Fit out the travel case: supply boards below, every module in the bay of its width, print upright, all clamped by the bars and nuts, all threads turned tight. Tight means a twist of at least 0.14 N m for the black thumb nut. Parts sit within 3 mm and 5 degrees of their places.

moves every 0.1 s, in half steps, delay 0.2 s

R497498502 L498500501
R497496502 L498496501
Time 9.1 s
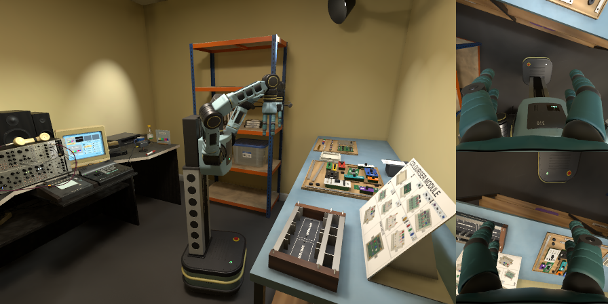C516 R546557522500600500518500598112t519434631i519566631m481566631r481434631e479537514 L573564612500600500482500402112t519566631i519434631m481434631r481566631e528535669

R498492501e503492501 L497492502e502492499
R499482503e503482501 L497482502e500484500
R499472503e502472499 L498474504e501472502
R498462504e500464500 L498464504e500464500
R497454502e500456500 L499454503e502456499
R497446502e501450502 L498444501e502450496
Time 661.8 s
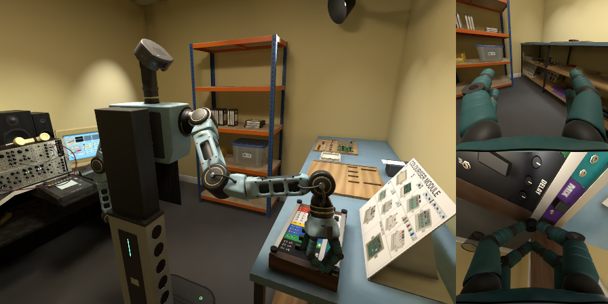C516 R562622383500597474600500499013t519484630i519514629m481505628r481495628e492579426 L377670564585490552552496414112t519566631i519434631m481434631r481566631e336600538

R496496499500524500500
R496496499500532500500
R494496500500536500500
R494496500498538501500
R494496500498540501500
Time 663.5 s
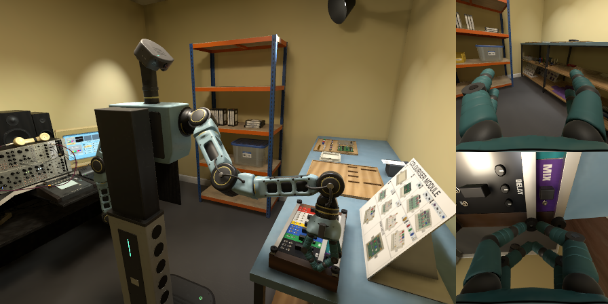C516 R560621383487597478586500449012t518485630i519514629m481505628r481495628e499578428 L377670564585490552552496414112t519566631i519434631m481434631r481566631e336600538

R495498504500528500500
R495498504498534501500
R495498505498538501500
R495498505500536500500
R495498505500526500500
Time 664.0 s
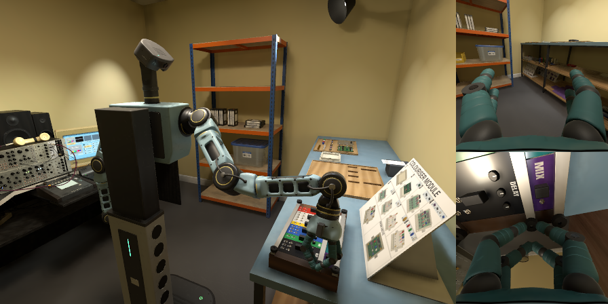C516 R559621384482597481573500432012t517485630i519514629m481505628r481495628e501578429 L377670564585490552552496414112t519566631i519434631m481434631r481566631e336600538

R497498503
hold
hold
hold
R497498503500510500500
R497498505500518500500i499466479
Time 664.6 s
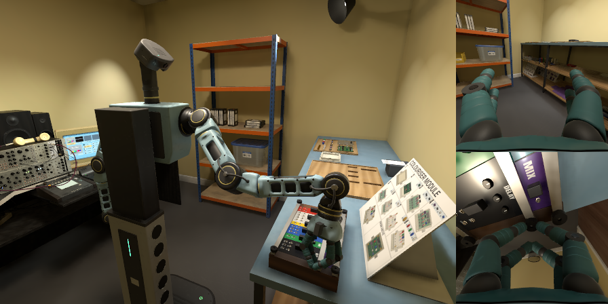C516 R559621384481597483567500426012t517485630i519514629m481505628r481495628e503578430 L377670564585490552552496414112t519566631i519434631m481434631r481566631e336600538

R497498505500524500500i499466479
R495498505500526500500i499466479
Ri498466479
Ri498466479
R496506501500504500500t501516492i500472483m500472481r500528481
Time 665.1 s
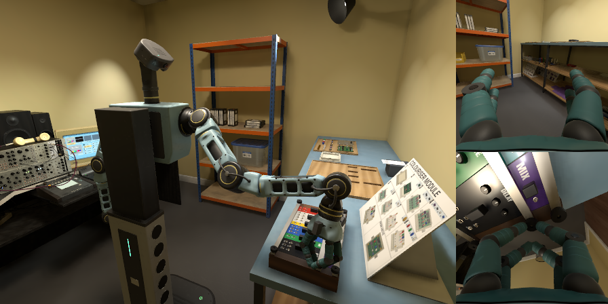C516 R558620385479597486556500417002t518491627i519509628m481505628r481495628e504577430 L377670564585490552552496414112t519566631i519434631m481434631r481566631e336600538

R498506501t501517491i500471481m500471479r500528479
hold
hold
R500500500500500500500
hold
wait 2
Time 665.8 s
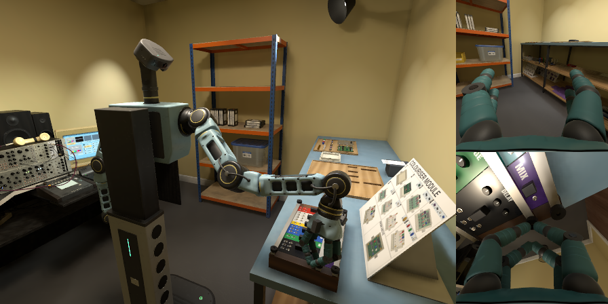C516 R558620385479597486555500417003t518490628i519510628m481505628r481495628e504577430 L377670564585490552552496414112t519566631i519434631m481434631r481566631e336600538

R501500502500500500500
hold
Rm500472479r500527479
Rt500519490i500470480r500528479
Rm500473479r500527479
Rt500517490i500472482m500476481r500524481
Rt500509496i500484492m500490492r500510492
Rt500497501i500501500m500509501r500490501
Rt500491503i500509503m500518504r500481504
Rt500490503i500511503m500518504
Rt501489503i500512503m500512503r500488503
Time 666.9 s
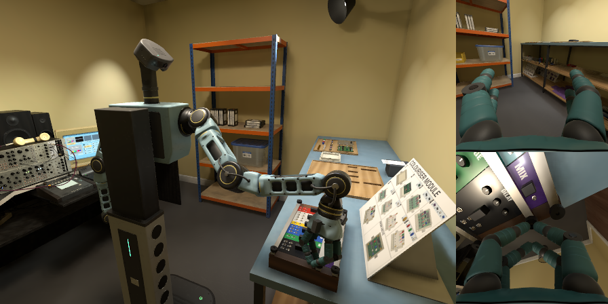C516 R558620385480597486555500417004t518489628i519510628m481508627r481492627e504577430 L377670564585490552552496414112t519566631i519434631m481434631r481566631e336600538

Rt500496501i500509502m500504501r500496501
R498498501t501500500i500502500
Rt500502500i500499500m500499500r500501500
Ri500497500r500502500
Ri500498500m500498500
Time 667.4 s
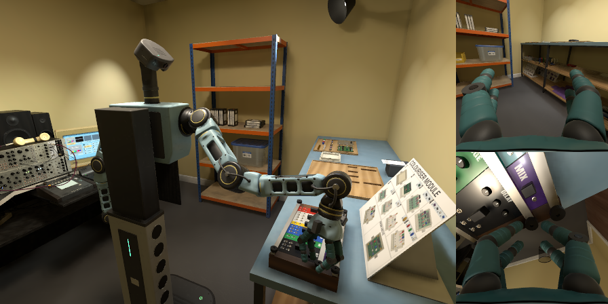C516 R558620385479597486555500417023t519481631i519520631m481522631r481479631e504577430 L377670564585490552552496414112t519566631i519434631m481434631r481566631e336600538

hold
Rt500498500i500501500m500501500r500499500
R499490502499502502500m500501500r500499500
R499482502
R499474502i500501500
R499472502
R499478502m500499500r500501500
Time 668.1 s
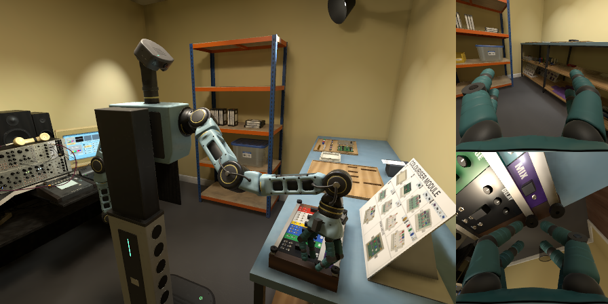C516 R558618385478597486555500416025t519479631i519520631m481522631r481478631e505576430 L377670564585490552552496414112t519566631i519434631m481434631r481566631e336600538

hold
hold
hold
hold
B507496500
B520488500
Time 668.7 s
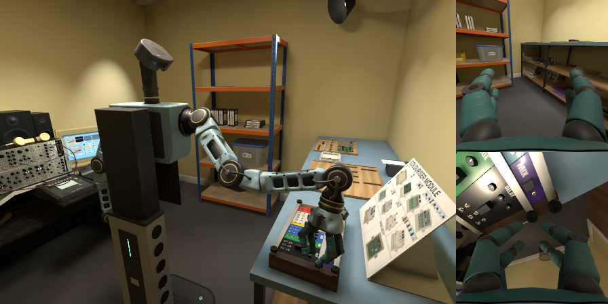C516 R558616385478597486555500416026t519479631i519521631m481521631r481479631e505576430 L377670564585490552552496414112t519566631i519434631m481434631r481566631e336600538

B533480499
R511502509 B539476499
B539476500
B531481500
B516490500
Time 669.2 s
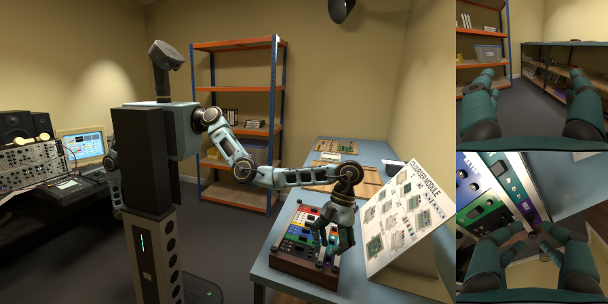C516 R576616397478596486555500416026t519479631i519521631m481521631r481479631e520576440 L395670576585491552552496414112t519566631i519434631m481434631r481566631e351600548

hold
hold
hold
hold
hold
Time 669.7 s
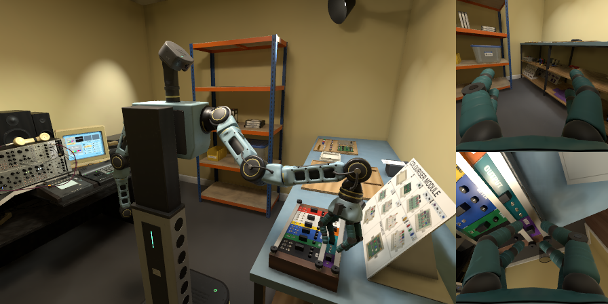C516 R576615397479597486555500416026t519479631i519521631m481521631r481479631e524576442 L396670576585490552552496414112t519566631i519434631m481434631r481566631e355600550

hold
hold
hold
R504494515500480500500
R516492535500456500500
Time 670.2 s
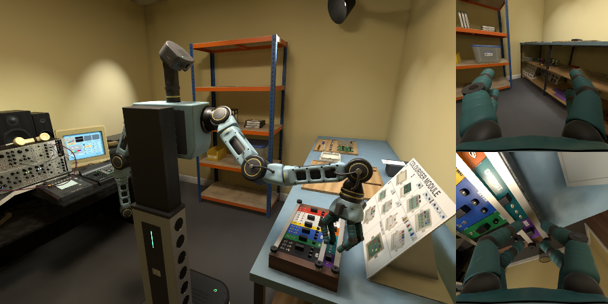C516 R577615397478597486555500416026t519479631i519521631m481521631r481479631e524576442 L397670576585490552552496414112t519566631i519434631m481434631r481566631e355600550

R529490560500424500500
R539492581500400500500
R546496599500382500500
R552498612502376499500
R556500630502384499500
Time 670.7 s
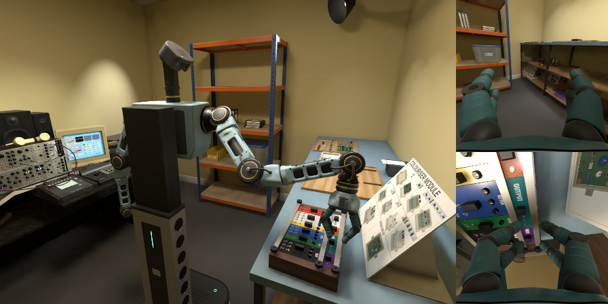C516 R584614409489596476590500457026t519479631i519521631m481521631r481479631e519580443 L397670577585490552552496414112t519566631i519434631m481434631r481566631e355600550

R561500645502400499500
R561500655502428501500
R560500656502456501500
R551506639e552500531
R541514617502492499500
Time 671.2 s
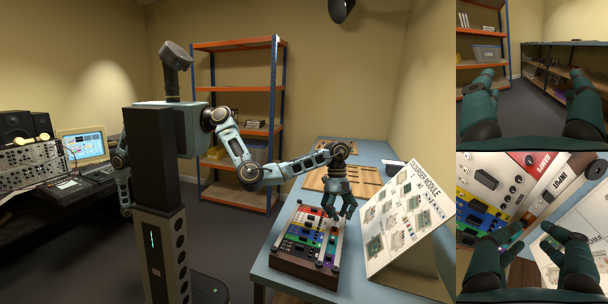C516 R598614442506596474597501523026t519479631i519521631m481521631r481479631e521582446 L397670577585490552552496414112t519566631i519434631m481434631r481566631e355600550

R526530580
R513540546
R505534519
hold
hold
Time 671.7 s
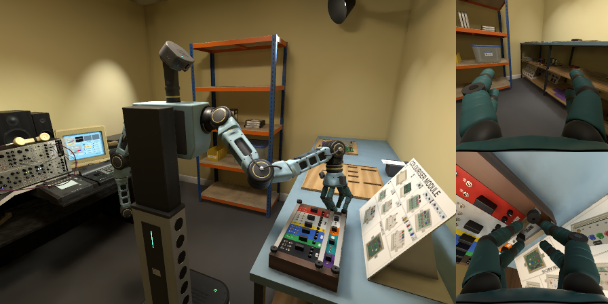C516 R603620455506596474597501525026t519479631i519521631m481521631r481479631e527583451 L397670577585490552552496414112t519566631i519434631m481434631r481566631e355600551

hold
R498500501
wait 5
R499500502
R500500506
hold
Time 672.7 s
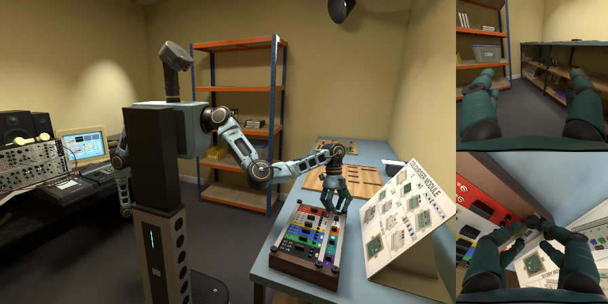C516 R603621455506597475597500525026t519479631i519521631m481521631r481479631e527584451 L397670577585490552552496414112t519566631i519434631m481434631r481566631e355600550

R499498504
Rm500501500
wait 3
Rm500502501
R499498502
hold
hold
Rt500506499i500494499m500496500r500505500
Rt500506500i500494500m500495500
Rt500506500m500495500
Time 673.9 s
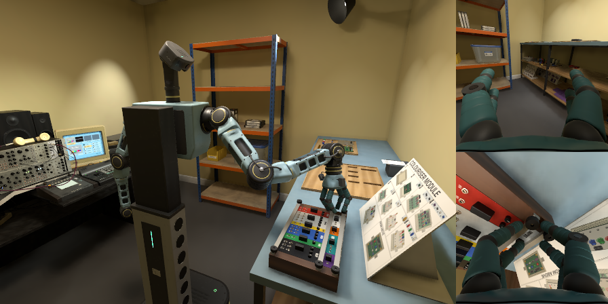C516 R603621456506597475597500525026t519479631i519521631m481520631r481479631e527584451 L397670577585490552552496414112t519566631i519434631m481434631r481566631e355600551

Rt499500500i500498500m500495500r500505500
Ri500500499m500495500r500505500
Rt500502499i500498499m500498500r500502500
Rt501511497i500486495m500489495r500511496
Rt501519492i500474488m500478488r500521488
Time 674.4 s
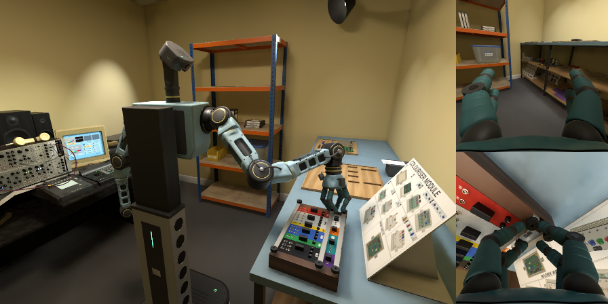C516 R603621456506597475597500525019t518482631i519517631m481513631r481487631e527584451 L397670577585490552552496414112t519566631i519434631m481434631r481566631e355600550

R498500501500502500500t500523488i500467481m500471481r500528482
R498500501500508500500t500522489m500478486r500522486
R498500501500516500500i500467481
R496500501500524500500
R496500501500528500500
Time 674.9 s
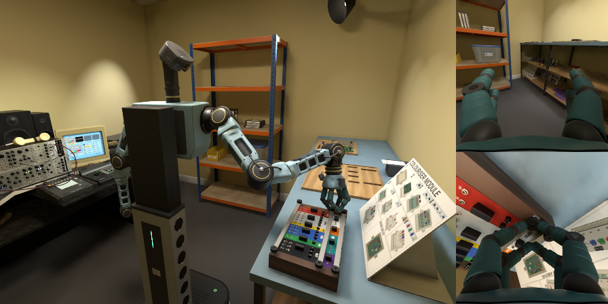C516 R603621456506597475597500522013t519486630i519515631m481505627r481495627e527584452 L397670577585490552552496414112t519566631i519434631m481434631r481566631e355600551

R496500501500532500500
R496500501500530500500
R496498501500522500500
hold
hold
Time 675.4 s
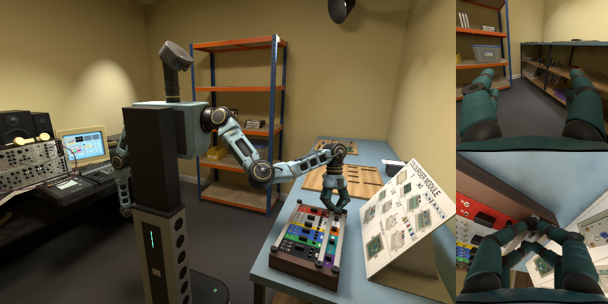C516 R602621456500597474600500502013t518486630i519515631m481505627r481495627e529585454 L397670577585490552552496414112t519566631i519434631m481434631r481566631e355600550

hold
hold
R498500501500508500500
R498500501500516500500
R496500501500524500500
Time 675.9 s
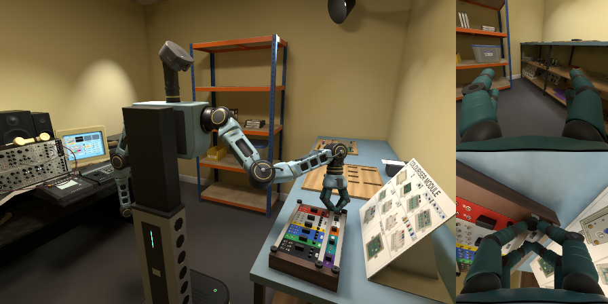C516 R602621456499597474600500497013t518486630i519515631m481505627r481495627e529585454 L397670577585490552552496414112t519566631i519434631m481434631r481566631e355600551

R496500501500526500500
R496500501500520500500
hold
hold
R499498502500502500500
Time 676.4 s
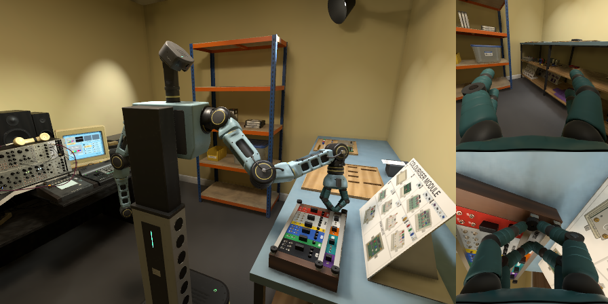C516 R601621456496597475599500484013t518486630i519515631m481505627r481495627e530585456 L397670577585490552552496414112t519566631i519434631m481434631r481566631e355600550

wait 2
R500500500500502500500
R498500501500508500500
R498498501500518500500
R496498501500528500500
R495500504500538500500e511498509
